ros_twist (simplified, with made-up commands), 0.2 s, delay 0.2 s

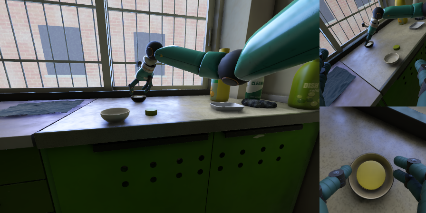R 782 -292 61, 68 5 -73, 18 -98 10, 64, tips 0 -41 146, 12 40 147, -12 40 147. L 442 134 241, 50 -85 -18, -82 -40 -41, 126, tips 0 75 145, 12 -74 147, -12 -74 147. Camera 169 -49 126, 83 -51 -23, -52 -85 0

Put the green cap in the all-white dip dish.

right_twist: {linear: {x: -0.205, y: 0.036, z: 0.067}, angular: {x: -0.02, y: 0.05, z: 0.28}}
right_gripper: {position: 0.069}
right_thumb: {thumb_x: 0.000, thumb_y: 0.000, thumb_z: 0.000}
right_index: {index_x: 0.000, index_y: 0.000, index_z: 0.000}
right_middle: {middle_x: 0.000, middle_y: 0.000, middle_z: 0.000}
left_twist: {linear: {x: 0.000, y: 0.000, z: 0.000}, angular: {x: 0.00, y: 0.00, z: 0.00}}
left_gripper: {position: 0.126}
left_thumb: {thumb_x: 0.000, thumb_y: 0.000, thumb_z: 0.000}
left_index: {index_x: 0.000, index_y: 0.000, index_z: 0.000}
left_middle: {middle_x: 0.000, middle_y: 0.000, middle_z: 0.000}
